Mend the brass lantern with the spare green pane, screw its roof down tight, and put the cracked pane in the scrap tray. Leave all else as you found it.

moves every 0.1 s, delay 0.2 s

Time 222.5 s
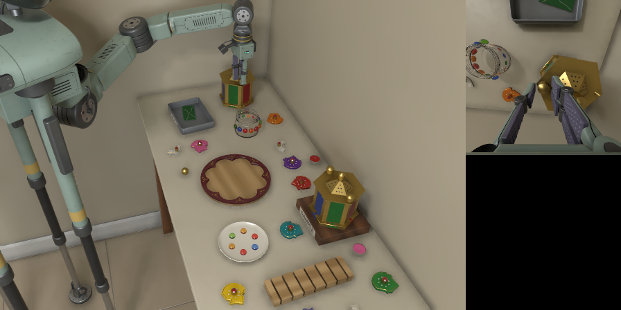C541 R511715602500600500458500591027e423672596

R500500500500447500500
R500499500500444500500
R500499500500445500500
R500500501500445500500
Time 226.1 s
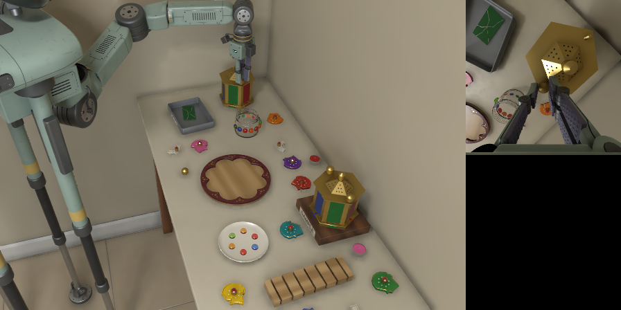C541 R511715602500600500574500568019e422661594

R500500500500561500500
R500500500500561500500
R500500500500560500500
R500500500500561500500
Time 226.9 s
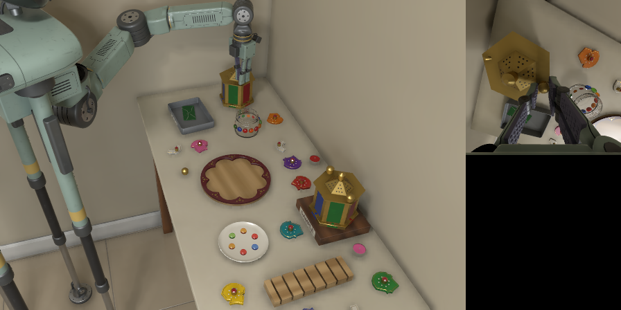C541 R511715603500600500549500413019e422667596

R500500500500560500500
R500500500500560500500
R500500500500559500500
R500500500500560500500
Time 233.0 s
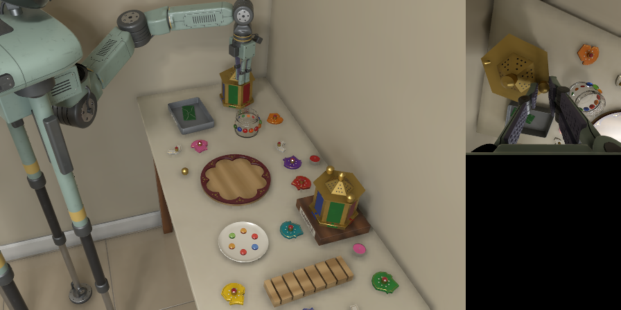C541 R512715603500600500542500409019e422667596

R500500499500559500500
R500500500500560500500
R500500500500559500500
R500500500500559500500
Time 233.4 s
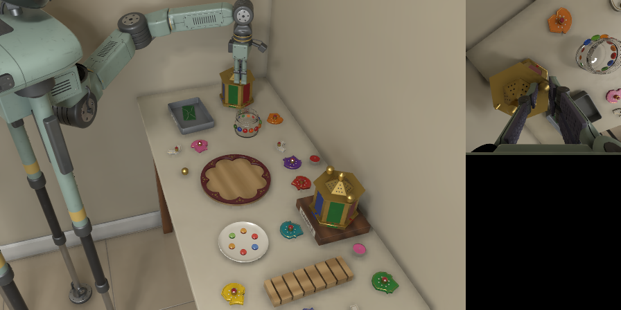C541 R512715603500600500458500409019e423669596

R500500500500559500500
R500500500500559500500
R500500500500559500500
R500500500500559500500
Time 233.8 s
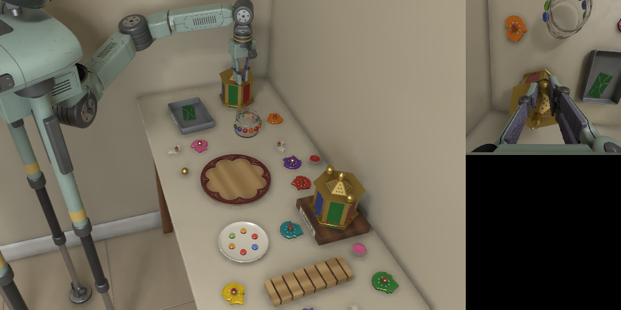C541 R512715602500600500403500475019e423671596

R500500500500560500500
R500500500500560500500
R500500500500560500500
R500500500500548500500
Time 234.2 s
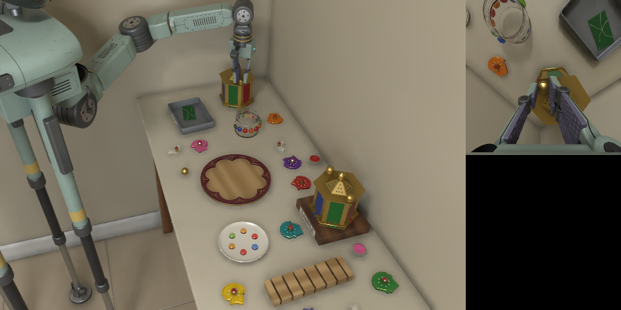C541 R511715602500600499418500557020e423672596

R500500500500524500500
hold
hold
R500500500501501500514
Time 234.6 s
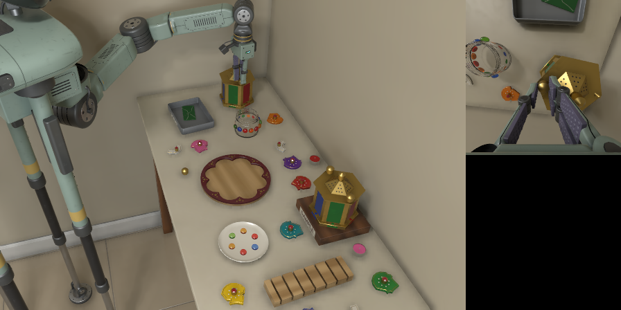C541 R512715602500600499459500591019e424673596

hold
R500500500500500500500
hold
hold
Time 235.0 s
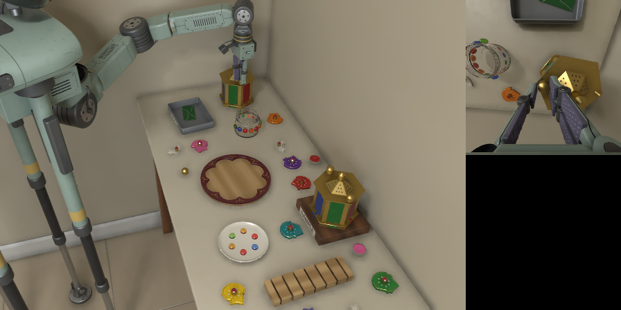C541 R512715602500600500460500592029e423672596

hold
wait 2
R500493500
R498486498
R493486486500498500500e492486500
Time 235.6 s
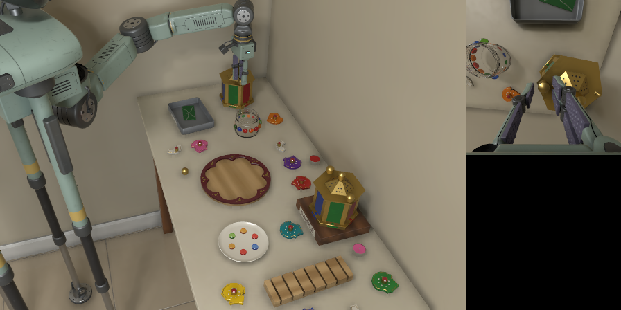C541 R512715602500600500459500591033e424672596

R486491472500496500500e485485503
R480502458500494500500
R476512449500493500500
R473517444499493500500
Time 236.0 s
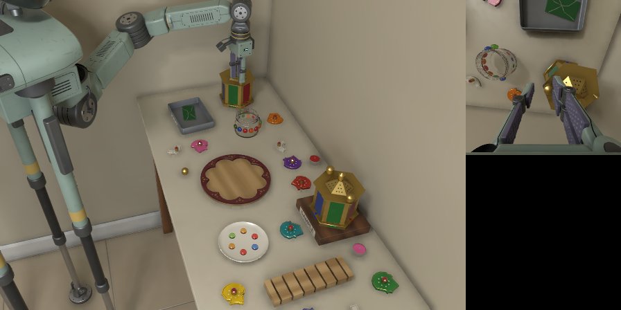C541 R507710594500600500456500590033e418667597

R472517443499492500500
R473517445499492501500
R473518443499492501500
R473517444499492501500
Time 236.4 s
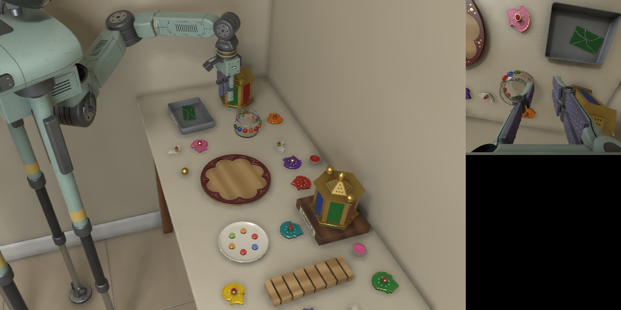C541 R496717570501600501446500584033e411669600

R472517443499493500500
R472517442499493500500
R473517443499492500500
R474517444499492501500
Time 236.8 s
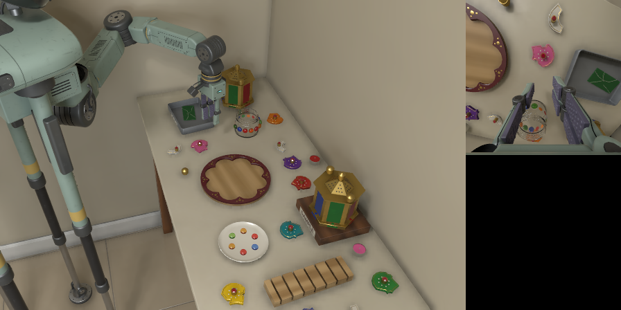C541 R484724546500600501437500578033e412669600

R474517444499492501500
R476516449499493500500
R479513457499494500500
R485509469499496500500
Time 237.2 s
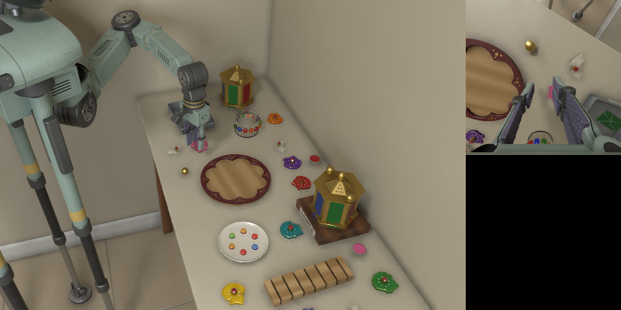C541 R472732522500600501428499570033e422667596

R491506479499498500500
R496503490
hold
hold
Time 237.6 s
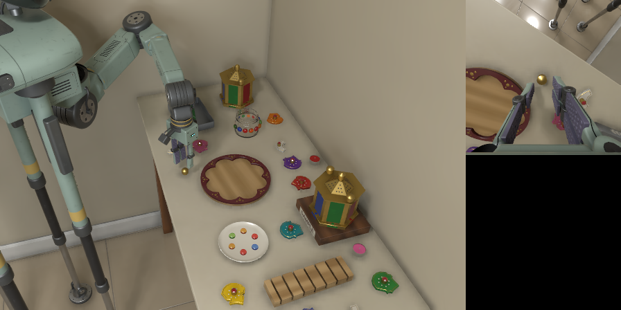C541 R466735510500600500425500566033e429666592

hold
hold
R501506500
R502513500500499501500
R502515500
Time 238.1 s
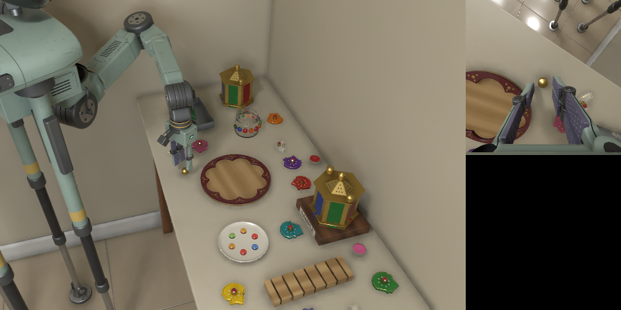C541 R466736510500600500425500566033e429667592

R500512500500500500500
R499506500
R500502500
hold
